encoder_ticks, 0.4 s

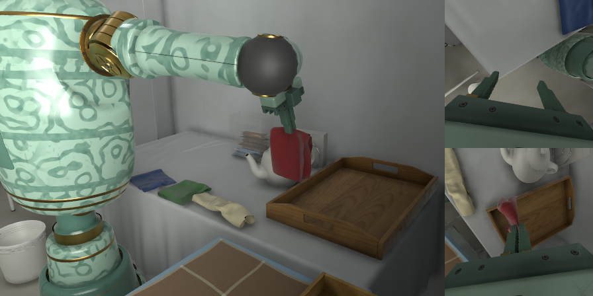R joints 47 82 -44 125 96 -91 -16, 430 -386 249, 35 -2 -94, 93 -9 35, 3. L joints 32 97 -49 139 99 -83 26, 278 376 185, 1 0 -100, -71 -71 -1, 81. Torso joints 347. Base. Camera -332 -884 495, 68 66 -31, 69 -72 -5
2581,2980,1552,3471,3138,1016,1868,3,2415,3147,1488,3628,3175,1109,2347,81,347,0,0,2048

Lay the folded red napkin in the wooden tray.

2592,2945,1579,3258,3173,1061,1604,6,2415,3147,1488,3628,3175,1108,2347,81,347,0,0,2048
